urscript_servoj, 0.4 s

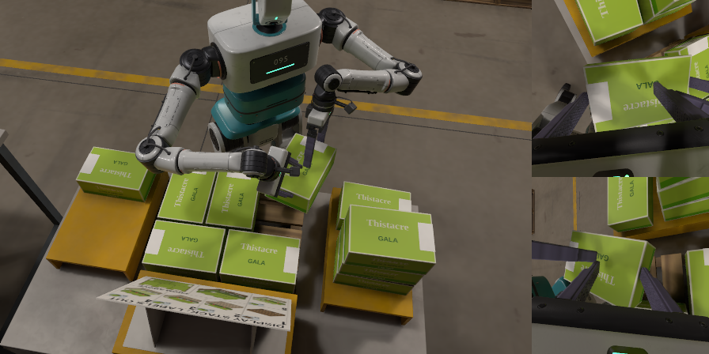R joints 75 46 -63 99 -71 85 14, 443 -106 1033, -12 55 -82, 58 -63 -51, 81. L joints 81 22 -70 122 -100 101 135, 369 14 1023, 19 -16 -97, 61 -75 24, 128. Torso joints 389. Base. Camera 1025 -507 2068, -50 27 -82, 45 89 1
servoj([1.3024, 0.8086, -1.1008, 1.7299, -1.2415, 1.4887, 0.2483]) # right
rq_move(94) # right
servoj([1.4211, 0.3839, -1.2139, 2.1213, -1.7469, 1.7566, 2.3499]) # left
rq_move(0) # left
set_torso([0.389])
set_base([0.000, 0.000, 0.0000])

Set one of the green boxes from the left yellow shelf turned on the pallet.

servoj([1.3221, 0.7092, -1.0964, 1.4522, -1.1539, 1.6951, -0.1334]) # right
rq_move(102) # right
servoj([1.4739, 0.1576, -1.2781, 1.9866, -1.8495, 1.7774, 2.7045]) # left
rq_move(3) # left
